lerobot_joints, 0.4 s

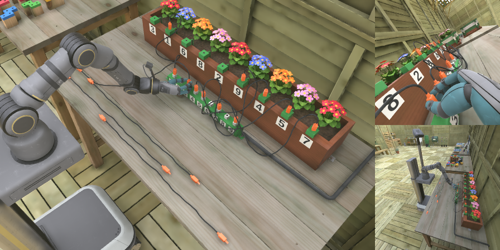R joints -2 61 1 93 48 -63 64, 652 -91 72, 98 -4 -20, -4 -100 0, 12, tips 15 28 104, 18 53 106, 3 53 106. Torso joints 565. Base. Camera 22 -801 1035, 40 45 -79, 75 -66 0
{"j1.pos": -2.2, "j2.pos": 61.4, "j3.pos": 0.9, "j4.pos": 92.9, "j5.pos": 48.4, "j6.pos": -63.2, "j7.pos": 63.5, "grip.pos": 15, "thumb_x.pos": 15.2, "thumb_y.pos": 28.2, "thumb_z.pos": 104.1, "index_x.pos": 18.3, "index_y.pos": 52.5, "index_z.pos": 106.4, "middle_x.pos": 2.9, "middle_y.pos": 52.8, "middle_z.pos": 106.1, "t1.pos": 565.3, "forward.pos": 0.0, "left.pos": 0.0, "turn_left.pos": 0.0}

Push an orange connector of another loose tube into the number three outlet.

{"j1.pos": -2.2, "j2.pos": 61.4, "j3.pos": 0.9, "j4.pos": 93.0, "j5.pos": 48.4, "j6.pos": -63.2, "j7.pos": 63.5, "grip.pos": 49, "thumb_x.pos": 13.3, "thumb_y.pos": 12.3, "thumb_z.pos": 104.2, "index_x.pos": 18.2, "index_y.pos": 65.6, "index_z.pos": 105.4, "middle_x.pos": 2.9, "middle_y.pos": 65.9, "middle_z.pos": 105.1, "t1.pos": 565.3, "forward.pos": 0.1, "left.pos": -0.1, "turn_left.pos": 0.0}
